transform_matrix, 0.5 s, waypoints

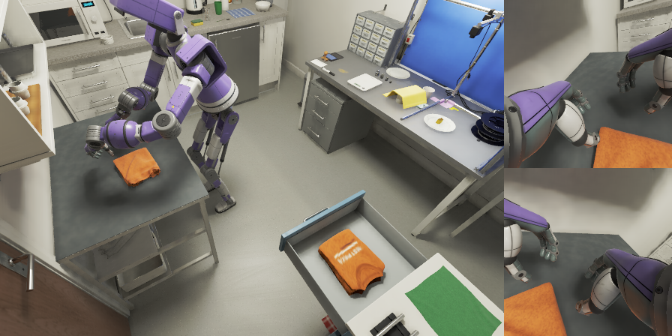R 483 4 103, 16 24 -96, 72 -69 -5, 49, tips 15 15 124, 21 79 125, 4 79 125, -12 80 121. L 563 81 102, -24 -14 -96, -64 77 5, 49, tips 15 -15 124, 21 -79 125, 4 -79 125, -13 -80 121. Base. Camera 505 1195 973, -39 -54 -75, -81 59 0
right matrix: 0.674 0.721 0.160 0.483 0.683 -0.691 0.235 0.004 0.280 -0.049 -0.959 0.103; gripper: 0.049; thumb: 0.015 0.015 0.124; index: 0.021 0.079 0.125; middle: 0.004 0.079 0.125; ring: -0.012 0.080 0.121
left matrix: -0.730 -0.640 -0.240 0.563 -0.626 0.767 -0.140 0.081 0.274 0.048 -0.961 0.102; gripper: 0.049; thumb: 0.015 -0.015 0.124; index: 0.021 -0.079 0.125; middle: 0.004 -0.079 0.125; ring: -0.013 -0.080 0.121
base: 0.000 0.000 0.000

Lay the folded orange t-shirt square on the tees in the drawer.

right matrix: 0.674 0.721 0.161 0.482 0.683 -0.692 0.234 0.005 0.280 -0.048 -0.959 0.103; gripper: 0.050; index: 0.021 0.080 0.125; middle: 0.004 0.080 0.125
left matrix: -0.730 -0.640 -0.239 0.563 -0.626 0.767 -0.141 0.081 0.274 0.047 -0.961 0.102; index: 0.021 -0.080 0.125
base: -0.010 0.051 -0.095
